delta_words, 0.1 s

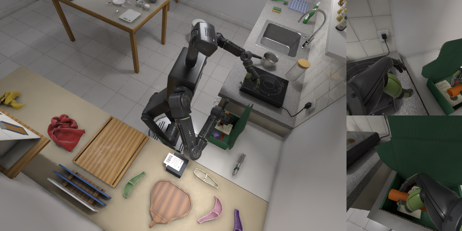R 500 1117 669, 18 79 59, 87 15 -47, 23, tips 15 23 125, 24 59 126, 5 63 126, -10 43 56, -22 42 51. L 656 988 856, -18 81 -56, -86 15 49, 59, tips 15 -10 125, 24 -84 126, 7 -84 125, -10 -40 66, -22 -39 59. Base. Camera 1240, 8 86 50, 100 -9 0

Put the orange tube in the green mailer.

R down 1 tipnear 1 close 15t502527492i498490497m500484493r500499500l500500500 L right 0 tipaway 0 open 1t500500500i500500500m500500500r500500500l500500500 B500500500
